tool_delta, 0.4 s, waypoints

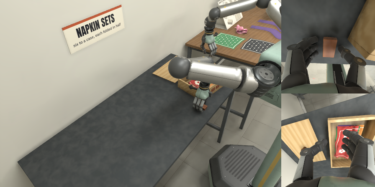R 426 768 1347, 1 100 0, 62 0 -78, 41, tips 0 -11 145, 23 47 146, 0 47 147, -23 47 146. L 313 914 935, 1 100 0, 68 -1 73, 56, tips 0 38 145, 23 -36 147, 0 -36 147, -23 -36 147. Base. Camera 934, -6 64 77, 100 9 0

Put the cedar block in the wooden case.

R500500500500500500501t500500500i500500500m500500500r500500500 L500500501500500500495t500497500i500504500m500504500r500503500 B500500500
